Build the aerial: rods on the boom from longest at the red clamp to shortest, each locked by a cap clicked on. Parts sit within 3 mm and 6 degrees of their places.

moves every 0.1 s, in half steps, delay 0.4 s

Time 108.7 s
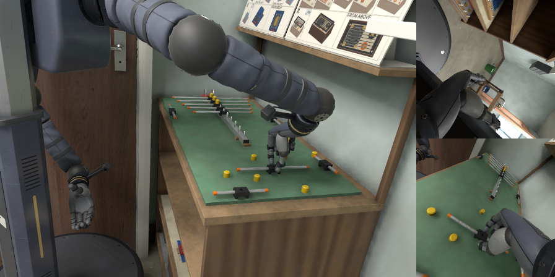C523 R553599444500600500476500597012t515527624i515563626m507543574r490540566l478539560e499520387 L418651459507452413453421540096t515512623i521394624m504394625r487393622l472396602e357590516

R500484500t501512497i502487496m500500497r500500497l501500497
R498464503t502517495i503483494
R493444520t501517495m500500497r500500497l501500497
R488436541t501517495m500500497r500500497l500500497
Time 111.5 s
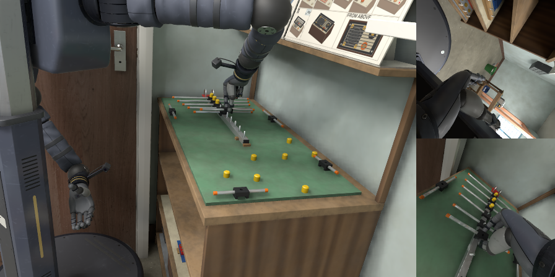C523 R527589534500600500475500597009t516529624i516560625m507545563r490542556l478542551e534506441 L418651459507452412453421540096t515512623i521394624m504394625r487393622l472396602e357590516

R499500502501502498500
R499502504502504497500
R499506504501504498500e501510498
R500508503e500514500
R501510498e502510501
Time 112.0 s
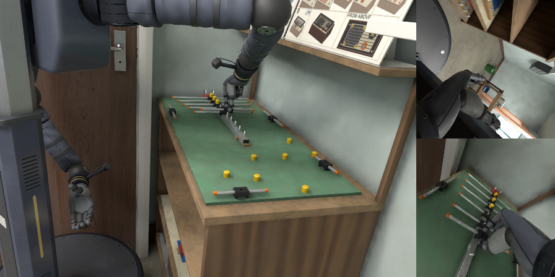C523 R527589535500600501475499597009t516529624i516560625m507545563r490542556l478542551e534506441 L418651459507452413453421540096t515512623i521394624m504394625r487393622l472396602e357590516

R500510500
R500510500
R500508500
R500508500
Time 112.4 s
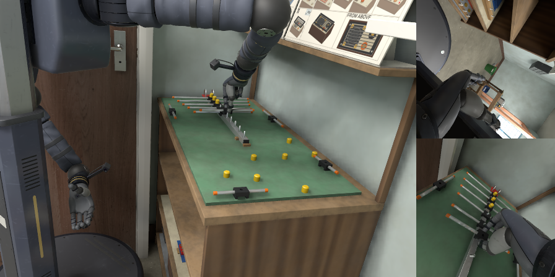C523 R527591535501600501478499597009t516529624i516560625m507545563r490542556l478542551e534507441 L418651459507452413453421540096t515512623i521394624m504394625r487393622l472396602e357590516

R500510500
R500510500
R499508502
R499508502
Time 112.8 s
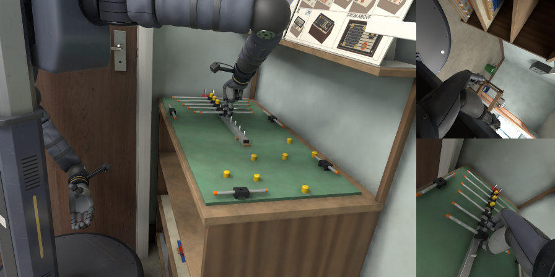C523 R527593535501600501477499597009t516529624i516560625m507545563r490542556l478542551e534508441 L418651459507452413453421540096t515512623i521394624m504394625r487393622l472396602e357590516

R500510500
hold
hold
hold
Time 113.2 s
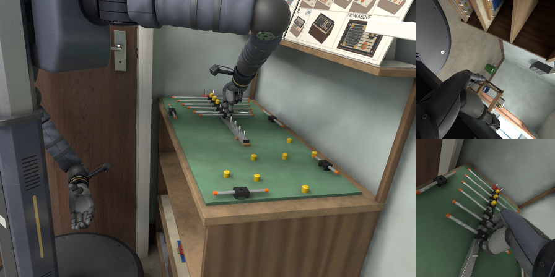C523 R527595535501600501477499597009t516529624i516560625m507545563r490542556l478542551e534509442 L418651459507452413453421540096t515512623i521394624m504394625r487393622l472396602e357590516

Rt501509498i500492498
R498498499t500499500i500499500
Rt500498500i500501500
Rt500497500i500502500
R500496500t500497500i500504500
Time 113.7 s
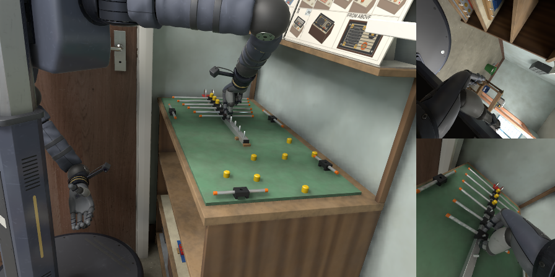C523 R527596535501600501477499597009t516529624i516560625m507545563r490542556l478542551e534509443 L418651459507452413453421540096t515512623i521394624m504394625r487393622l472396602e357590516

R500488500t500493500i500510500m500500502r500499502l500499501
R500474500t500496500m500497504r500497503l500500503
R502464501500502500500t500498500m500498507r500499506l500499503
R509460504500512500500i499502500m499499507r500499504l501497504
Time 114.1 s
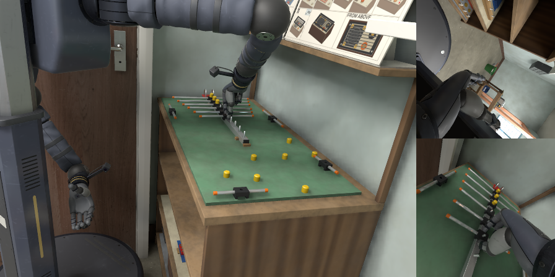C523 R526596535501600501477499597014t515525624i516563626m507545563r490542556l478542551e534509442 L418651459507452413453421540096t515512623i521394624m504394625r487393622l472396602e357590516

R520462507500522500500m499501506r500500503l501498505
R527474510500530500500m500501504r500500502
R530490509500534500500r500500502
R532498511500536500500m500501502r500500502l500500502e501492508
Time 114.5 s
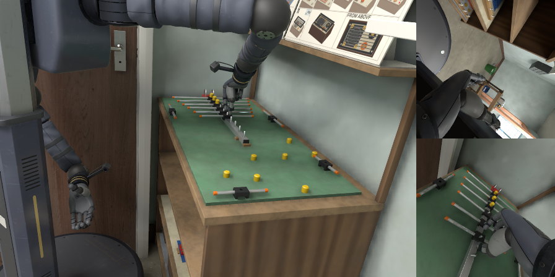C523 R527589535501600501481499598021t515521624i516572626m507542570r490540562l478540555e534507440 L418651459507452413453421540096t515512623i521394624m504394625r487393622l472396602e357590516

R532500511500536500500r500500502e502492511
R532498511500536500500r500500502
R532500511500536500500
R532500511500536500500
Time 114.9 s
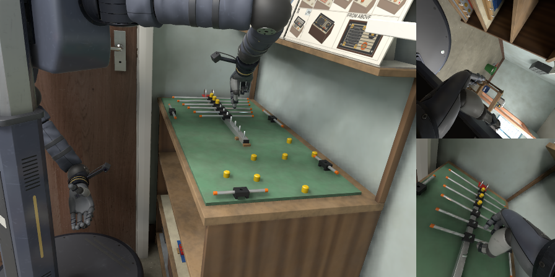C523 R533585537501600501502499600021t515521624i515572626m507543573r490540564l479539558e534505440 L418651459507452413453421540096t515512623i521394624m504394625r487393622l472396602e357590516

R532500511500538500500
R532500511500538500500
R532500511500536500500
R530500509500536500500
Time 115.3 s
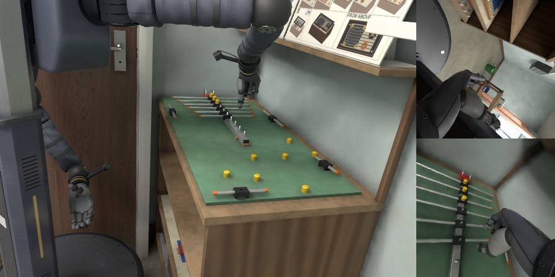C523 R541585540501600501532499595022t515521624i515572626m506544574r490540566l478539560e534505442 L418651459507452413453421540096t515512623i521394624m504394625r487393622l472396602e357590516

R530500509500536500500
R532500511500536500500e502498528
R532500511500536500500
R532498511500536500500
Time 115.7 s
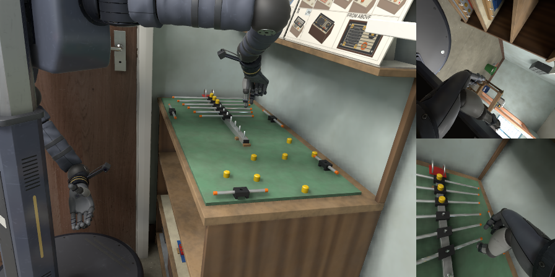C523 R548585542501600501557499582022t515521624i515572626m506544574r490540566l478539560e535507446 L418651459507452413453421540096t515512623i521394624m504394625r487393622l472396602e357590516

R530500509500536500500
R532500511498536499500
R532500511498536499500
R533502512500536500500
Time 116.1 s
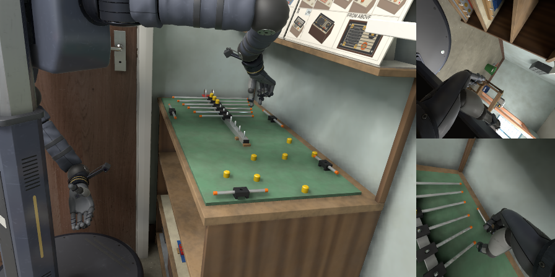C523 R554585544500600501575499566022t515521624i515572626m506544574r490540566l478539560e535507452 L418651459507452413453421540096t515512623i521394624m504394625r487393622l472396602e357590516

R536506511500534500500e498502540
R541518512500528500500e496506544
R541528512500522500500
R530530507500512500500
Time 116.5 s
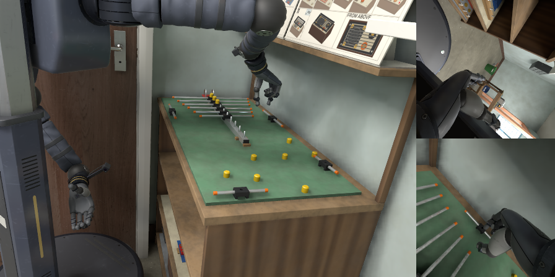C523 R561585546500600500590500544022t515521624i515572626m506544574r490540566l478539560e535509460 L418651459507452413453421540096t515512623i521394624m504394625r487393622l472396602e357590516

R518522503
R508512503
R502504501
hold
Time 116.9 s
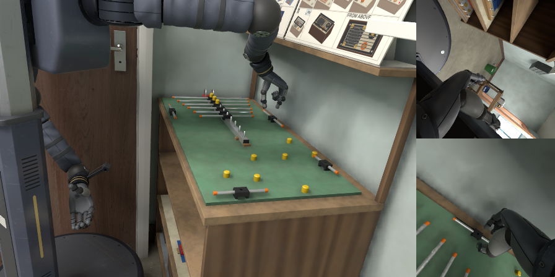C523 R569590548500600500597500525022t515521624i515572626m506544574r490540566l478539560e534511468 L418651459507452413453421540096t515512623i521394624m504394625r487393622l472396602e357590516

hold
R498516499t500505500i500493500
R498532499500502500500
R498534499i500493499
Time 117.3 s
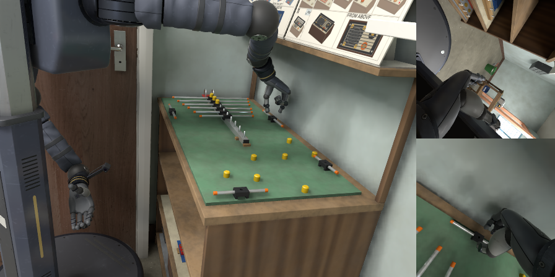C523 R571592549500600500597500525022t515521624i515572626m506544574r490540566l478539560e534512469 L418651459507452413453421540096t515512623i521394624m504394625r487393622l472396602e357590516

R500522500t499504500i500493499
R499510502t499504500i500494500
Rt500504500
Rt500502499i500498499
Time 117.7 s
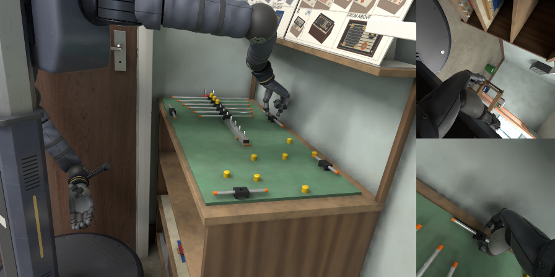C523 R571597549500600500597500524014t515526624i515566626m506544574r490540566l478539560e534515470 L418651459507452413453421540096t515512623i521394624m504394625r487393622l472396602e357590516

R500498500t501508498i501492497m500500498r500500498l501500498
R500484500t502514496i503486495m500500497r500500497
R497464498t502516496i503485495r500500497l501500497
R480444493500496500500t502516496i503485495m500500497r500500497l501500497e506466477
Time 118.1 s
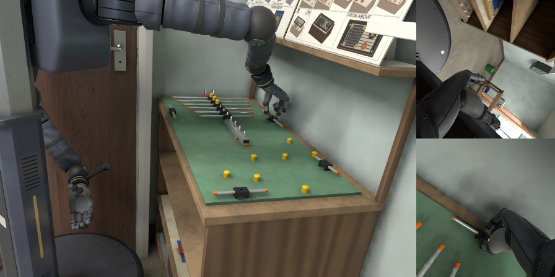C523 R571599549500600500597500524010t515528624i515562626m506544574r490540566l478539560e533515470 L418651459507452413453421540096t515512623i521394624m504394625r487393622l472396602e357590516

R465434487500490500500m500500497r500500497
R458452482498478499500i501484494m500500497r500500497l500500498
R461480479497468500500m500500497r500500497l500500498
R468494479499464502500
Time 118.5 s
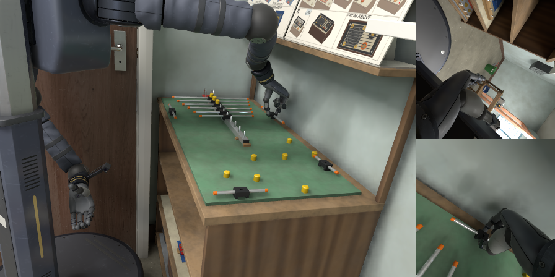C523 R569592548500600500597500525008t515529624i517561625m506544571r490540563l479539557e534512468 L418651459507452413453421540096t515512623i521394624m504394625r487393622l472396602e357590516

R471500479502462501500t502516495m500500497r500501497l500501498
R470500481502462501500
R470500481500462500500m500500497l500501498e498492459
R470498481500462500500
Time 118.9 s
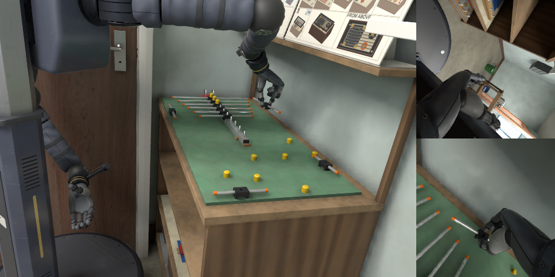C523 R560585544500600500588500548008t515529624i515561625m506544567r490540559l479539554e535508457 L418651459507452413453421540096t515512623i521394624m504394625r487393622l472396602e357590516

R470498481500464500500m500501498r499501499l500501499
R470500481499464502500
R470500481500462503500
R470500481502462501500m500500499r500502499l500501499
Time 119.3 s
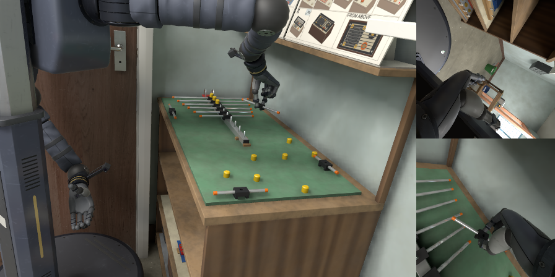C523 R553585539501600500570499571008t515529624i515561625m506544564r490541557l479540552e535507448 L418651459507452413453421540096t515512623i521394624m504394625r487393622l472396602e357590516

R470500481500464500500
R470500481500464500500
R471500482500462500500
R471500479500462500500
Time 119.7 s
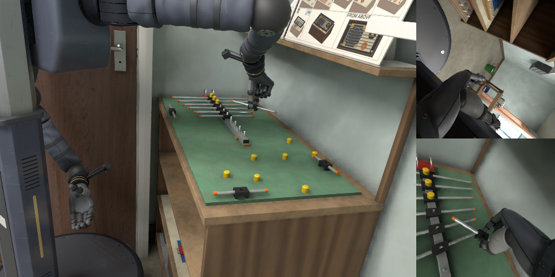C523 R548585536500600500551500586009t515529624i515561625m507545563r490542556l478541551e534507440 L418651459507452413453421540096t515512623i521394624m504394625r487393622l472396602e357590516

R470498481499462502500e494492481
R470500481499462502500e495492486
R471500482500464500500
R471502479500464500500
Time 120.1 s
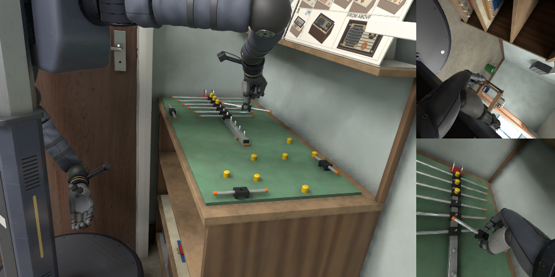C523 R540585531500600500522500598009t515529624i515561625m507545563r490543556l478542551e532506434 L418651459507452413453421540096t515512623i521394624m504394625r487393622l472396602e357590516

R470502481500462500500
R471506482500464500500
R476510485502470501500
R484516491499480502500
